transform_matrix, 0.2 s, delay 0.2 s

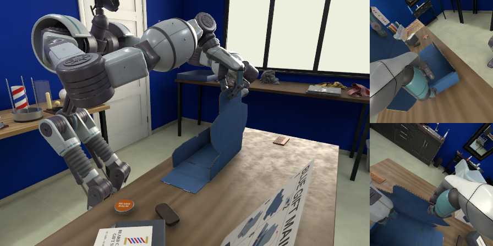R 763 -163 281, -1 1 -100, 95 -30 -1, 0, tips 20 49 153, 27 66 155, 5 67 154. L 754 -4 108, 1 0 -100, 30 95 0, 30, tips 22 -33 153, 30 -83 154, 5 -83 154. Base. Camera 853 -1024 461, -27 90 -33, 96 29 1
right matrix: 0.301 0.954 -0.010 0.763 0.954 -0.301 0.013 -0.163 0.009 -0.013 -1.000 0.281; gripper: 0.000; thumb: 0.020 0.049 0.153; index: 0.027 0.066 0.155; middle: 0.005 0.067 0.154
left matrix: -0.953 0.303 0.006 0.754 0.303 0.953 -0.004 -0.004 -0.007 -0.002 -1.000 0.108; gripper: 0.030; thumb: 0.022 -0.033 0.153; index: 0.030 -0.083 0.154; middle: 0.005 -0.083 0.154
base: 0.000 0.000 0.000

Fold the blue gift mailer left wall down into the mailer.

right matrix: 0.299 0.954 -0.011 0.763 0.954 -0.299 0.012 -0.162 0.008 -0.014 -1.000 0.280; thumb: 0.022 0.075 0.142; index: 0.029 0.048 0.147; middle: 0.006 0.062 0.152
left matrix: -0.954 0.301 0.000 0.759 0.301 0.954 -0.007 0.010 -0.002 -0.007 -1.000 0.106
